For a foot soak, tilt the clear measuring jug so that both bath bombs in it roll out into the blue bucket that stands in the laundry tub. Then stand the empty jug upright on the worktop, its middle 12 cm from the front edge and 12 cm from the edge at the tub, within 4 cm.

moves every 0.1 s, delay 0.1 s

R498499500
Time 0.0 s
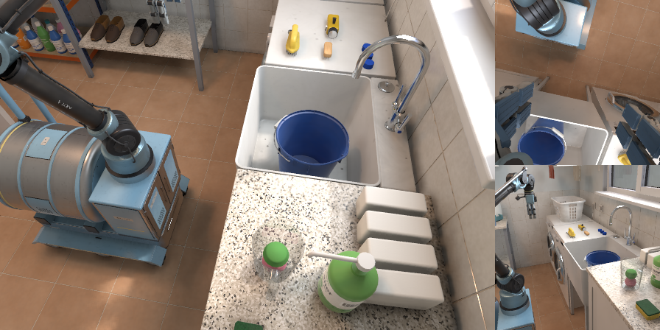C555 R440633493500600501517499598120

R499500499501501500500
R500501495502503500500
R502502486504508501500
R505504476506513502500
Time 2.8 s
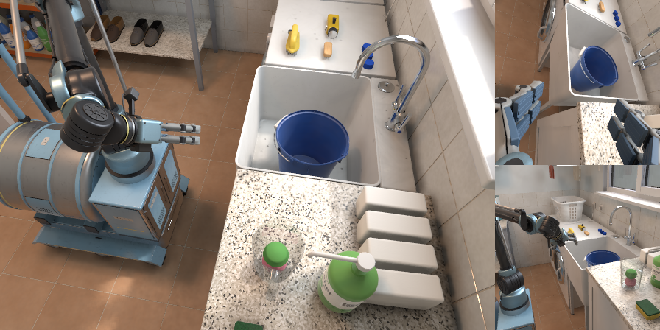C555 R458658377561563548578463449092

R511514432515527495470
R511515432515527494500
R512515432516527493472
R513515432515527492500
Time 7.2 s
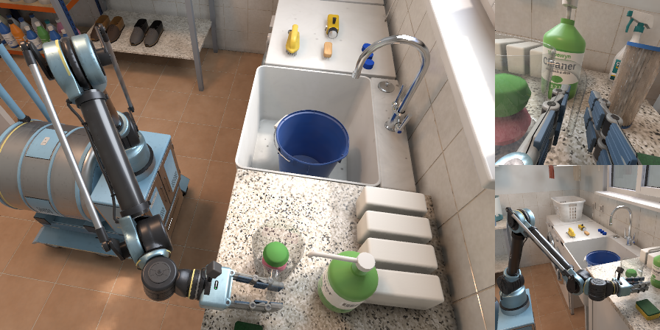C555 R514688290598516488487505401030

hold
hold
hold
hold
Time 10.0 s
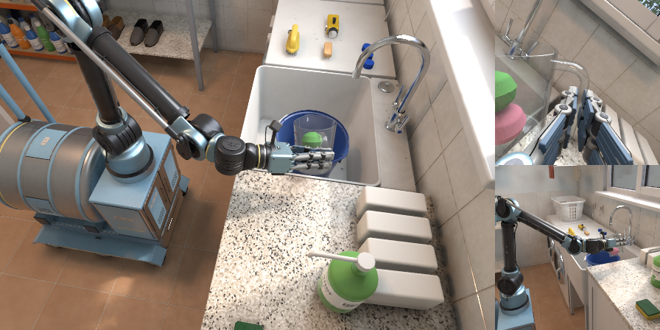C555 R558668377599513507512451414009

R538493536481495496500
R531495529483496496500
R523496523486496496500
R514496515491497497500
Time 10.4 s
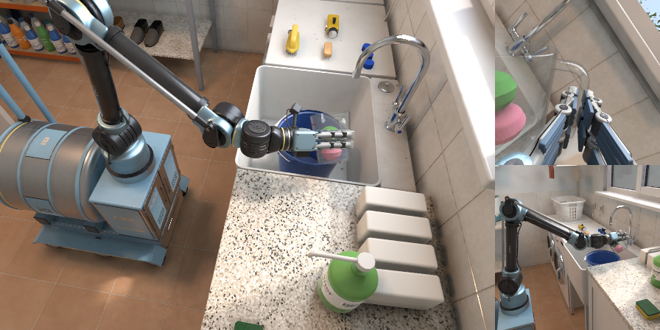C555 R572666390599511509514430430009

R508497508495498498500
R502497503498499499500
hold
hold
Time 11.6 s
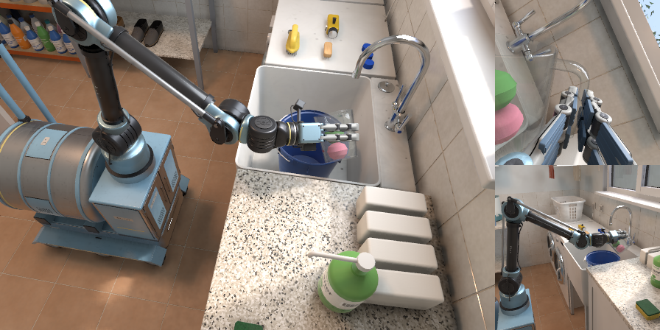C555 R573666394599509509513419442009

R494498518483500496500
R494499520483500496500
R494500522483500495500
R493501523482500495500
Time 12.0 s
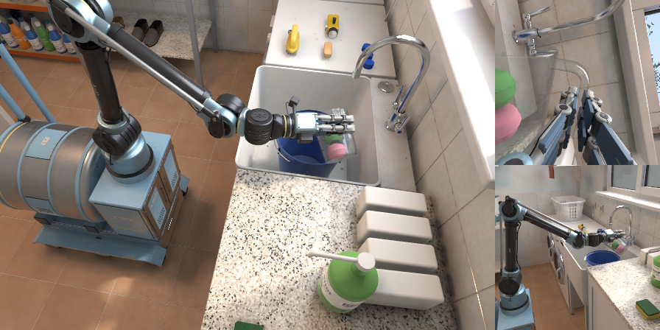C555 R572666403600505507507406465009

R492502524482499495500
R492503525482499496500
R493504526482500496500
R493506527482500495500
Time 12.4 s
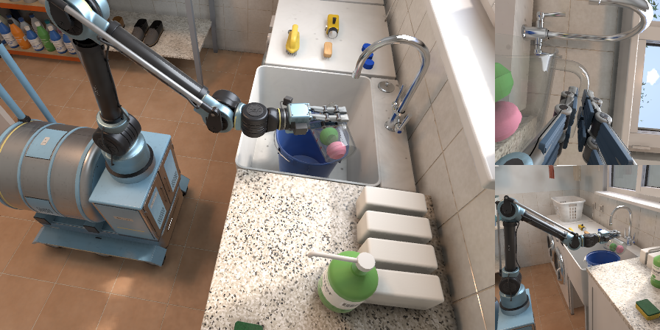C555 R569668413600501506502400492009

R492507528482499495500
R492510528481499495500
R492513529481500495500
R493515527483500496500
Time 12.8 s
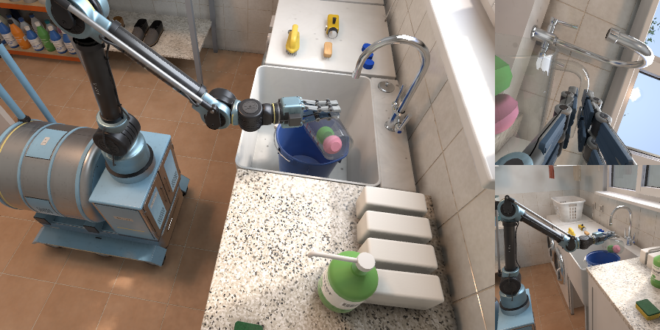C555 R567673425600496506495402519009

R493515525484499496500
R494513522486499497500
R495510518489500497500
R496506513492500498500
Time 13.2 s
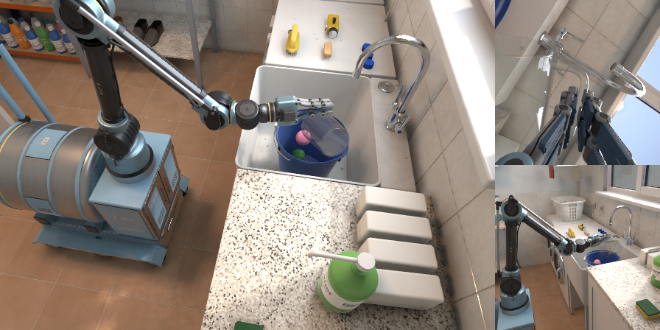C555 R565680434599493508491408539009

R497503508495500499500
R498501505497499500500
hold
R499498500499500499500
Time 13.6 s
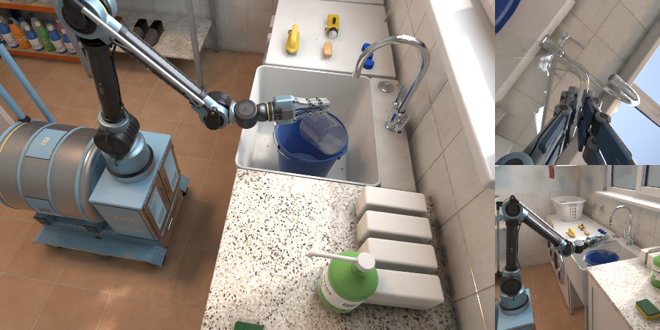C555 R564681436599493509490410543009

R499498500
hold
hold
hold
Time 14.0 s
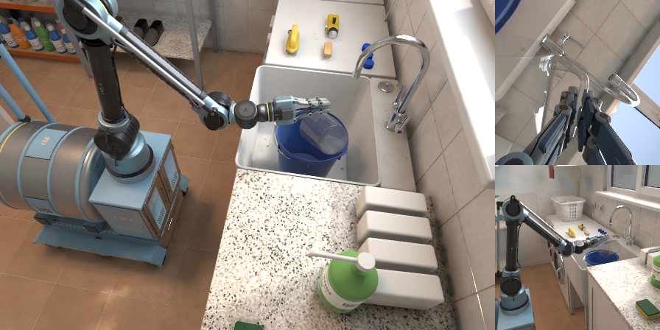C555 R564681436599492508490410543009

hold
R499497501
hold
hold
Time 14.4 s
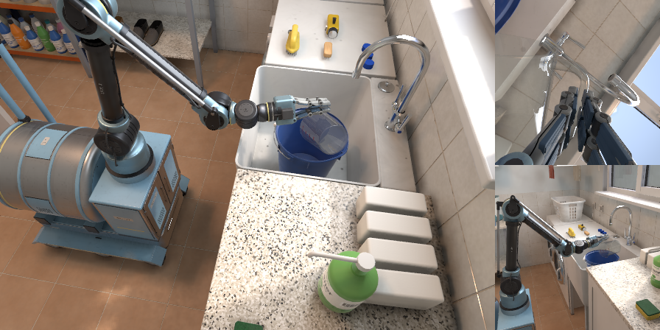C555 R564681436599493508490410543009

hold
R499497499502500500500
R499494495506500501500
R498488487512500503500
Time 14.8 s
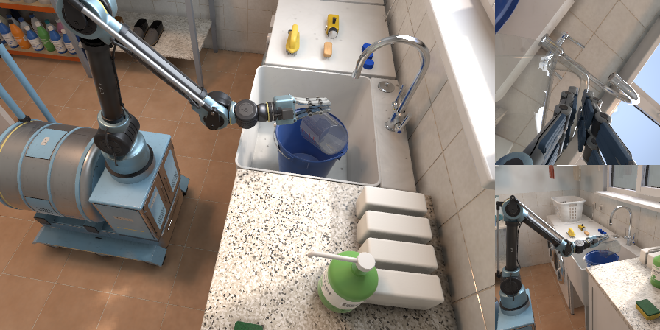C555 R564680435599493508490409540009

R497481478518500505500
R493474467524500506500
R490470458528501506500
R486469451530501506500
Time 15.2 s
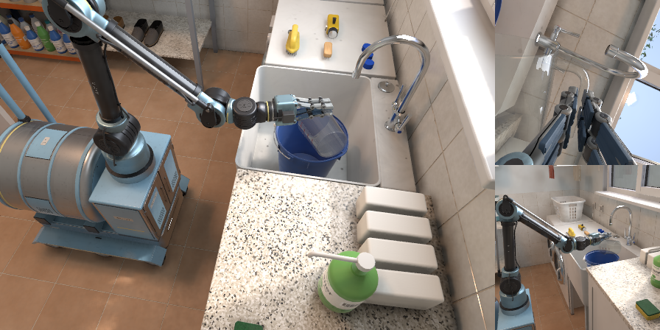C555 R562671422600499507498400508009

R484469447530501507500
R481471443530502507500
R479474441530504506500
R477481441531505505500
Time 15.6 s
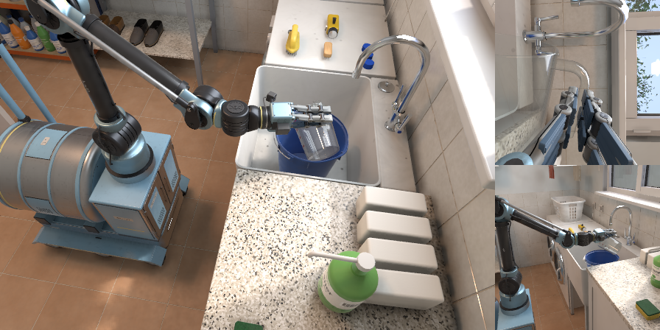C555 R554660399600506506508407464009

R476489442531506505500
R475500443531506505500
R474508444531507505500
R473515445531507504500
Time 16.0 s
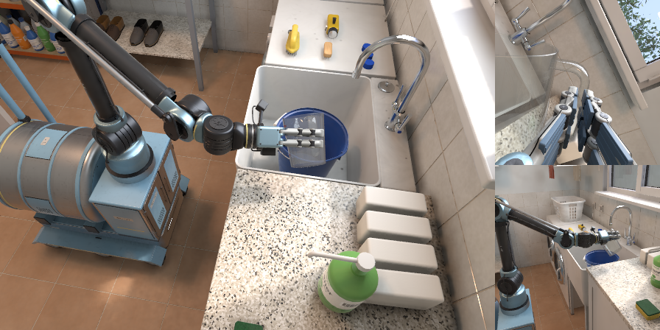C555 R543659375599511502509433427009

R471518448531507503500
R471521451531506503500
R471521455530506502500
R472520459527507501500
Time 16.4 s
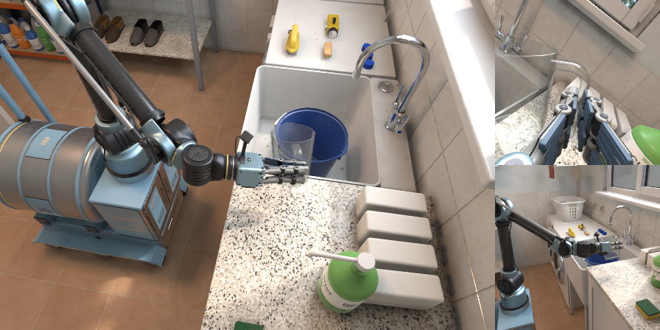C555 R530667354599514500504472404009

R473518464523507501500
R476517471519506501500
R480517476514505500500
R484516482509504500500
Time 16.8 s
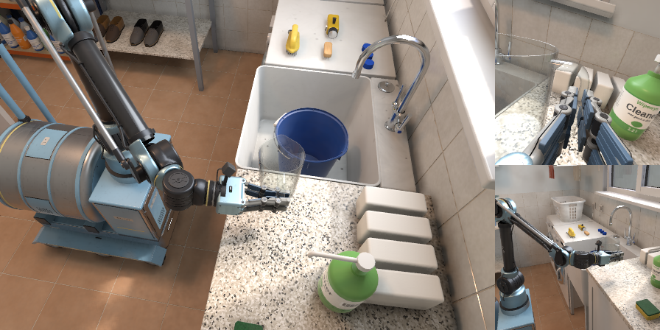C555 R520675341599515495495499400009

R487516487505503500500
R492516492
R495515496501501500500
R498513498
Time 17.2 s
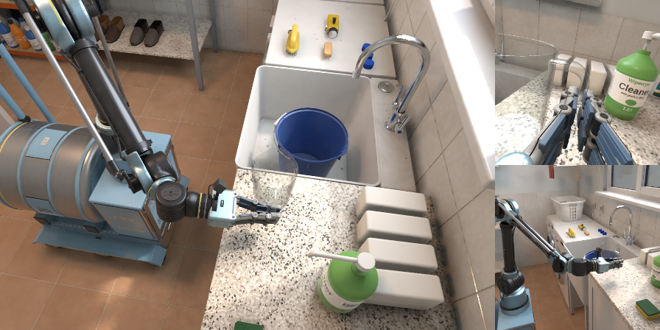C555 R516682337599515493493503400009

R499511500
R499509500
R499506500
R499504500
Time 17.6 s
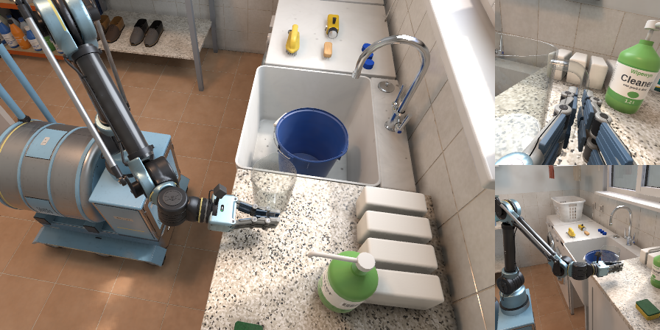C555 R516687337599515493492503400009

hold
R499500500501500500500
hold
hold
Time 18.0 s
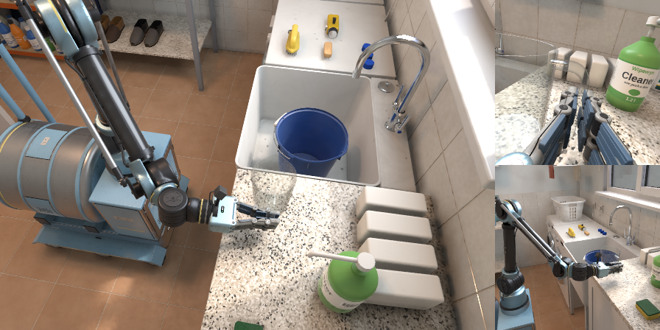C555 R517688337599515493492504400009

hold
hold
hold
hold
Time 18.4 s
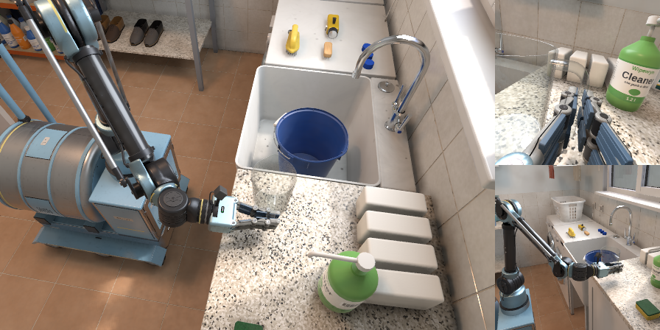C555 R516688337599515493492504400009

hold
R498499500500500500522
hold
hold
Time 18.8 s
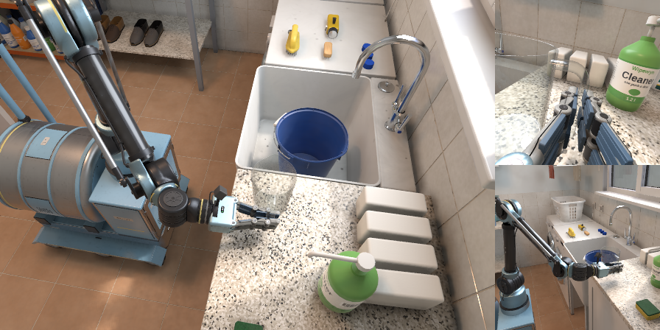C555 R516688337599515493492504400020

hold
hold
hold
R497498500
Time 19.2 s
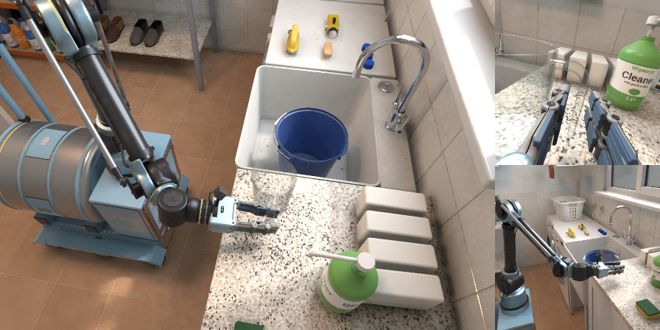C555 R516688337599515493492504400031

R493498500
R485497500
R475495501
R466493502
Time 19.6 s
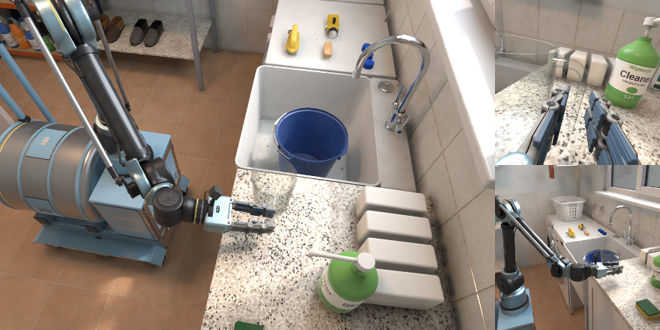C555 R511687337599515493492504400031

R458492502
R455489502
R453484502
R454480502500500500540
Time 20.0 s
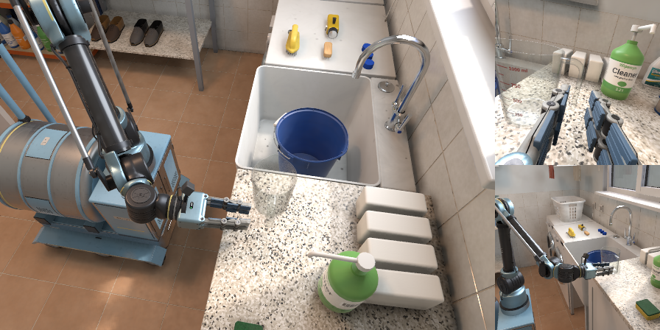C555 R493683339599515493492504400031

R456477502500500500540
R465479502500500500540
R476485501500500499540
R487492500500500499540
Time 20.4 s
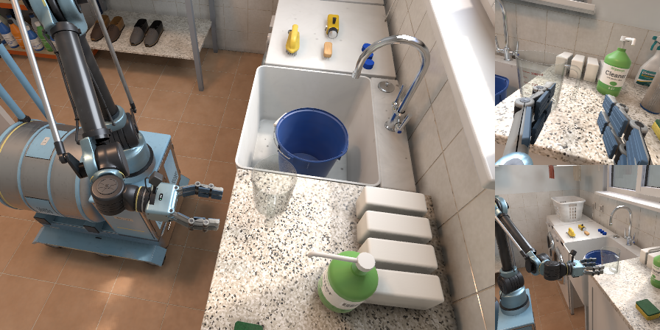C555 R478675340599516493492504400085

R494496500500500500535
R498498500
hold
hold
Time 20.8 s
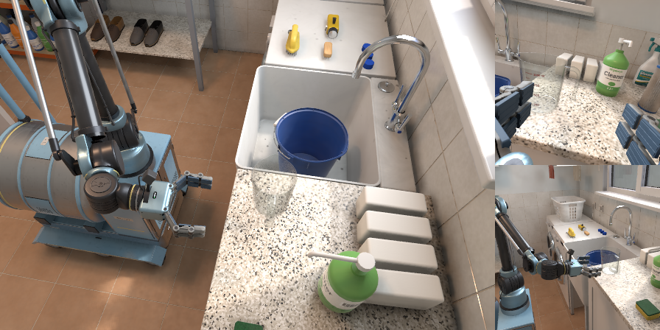C555 R477674340599516493492504400120

hold
hold
hold
hold
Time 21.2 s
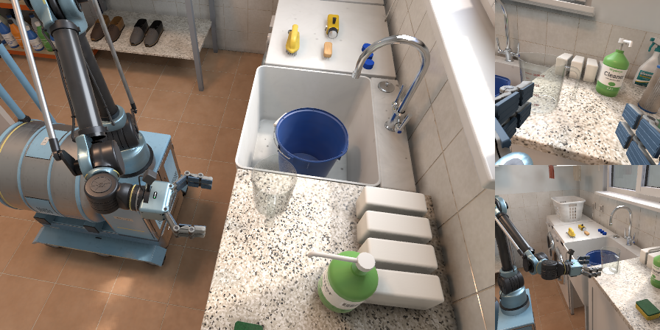C555 R477674340599516493492504400120

hold
hold
hold
hold
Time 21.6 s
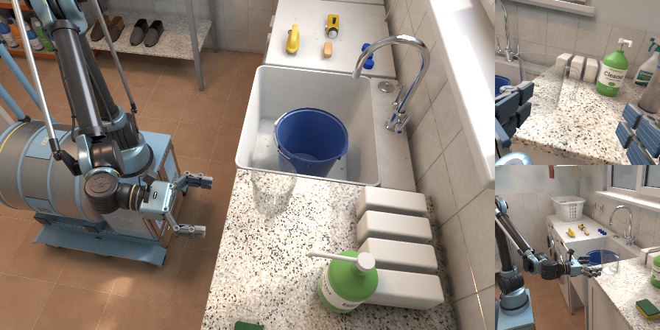C555 R477674340599516493492504400120

hold
hold
hold
hold
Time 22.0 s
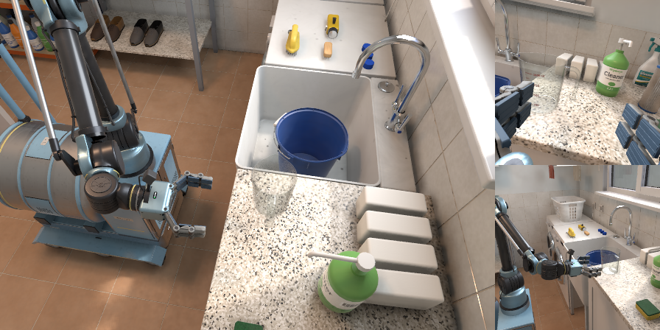C555 R477674340599516493492504400120

done
